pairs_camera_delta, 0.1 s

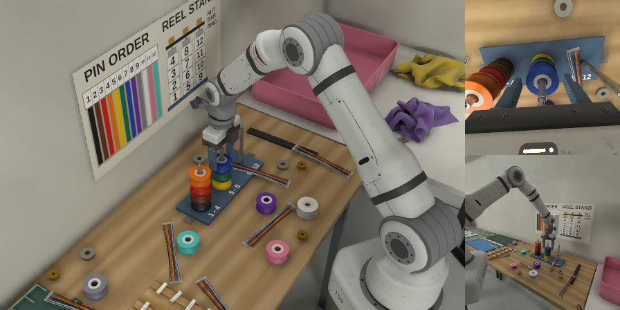R -30 7 1508, -1 75 66, 55 -55 63, 70. Base. Camera 1896, 1 -75 -66

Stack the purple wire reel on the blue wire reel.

position x=+10 y=-15 z=-23 | base forward=+0 left=+0 turn_left=+0.0
